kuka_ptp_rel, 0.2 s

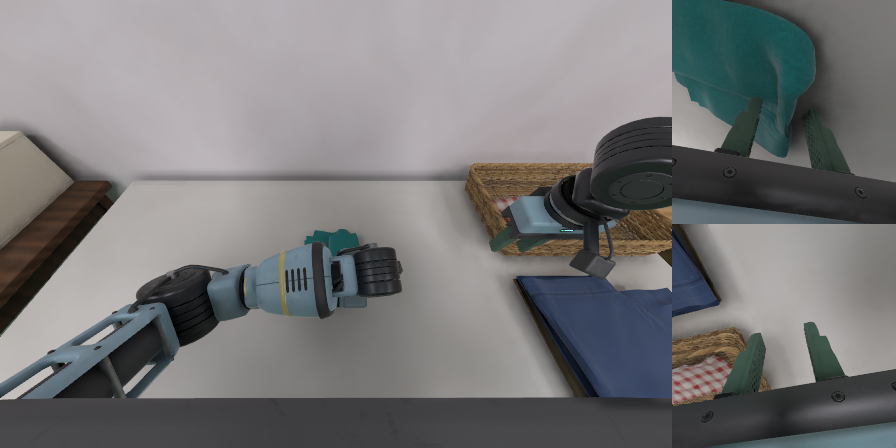R joints 142 69 -114 128 86 -78 59, 438 -315 195, 21 -1 -98, 1 100 0, 40. L joints 80 3 -81 96 29 -115 173, 449 0 26, 36 31 -88, -93 1 -38, 43. Torso joints 404. Base. Head 0 50. Camera 192 0 545, 64 0 -77, 0 -100 0

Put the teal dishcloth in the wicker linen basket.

R: PTP_REL {A1 -0.55, A2 -1.05, A3 0.14, A4 -0.63, A5 0.36, A6 0.26, A7 -2.70}
R: GRIP(42.6)
L: PTP_REL {A1 0.91, A2 1.58, A3 0.44, A4 4.22, A5 1.24, A6 -0.34, A7 -2.91}
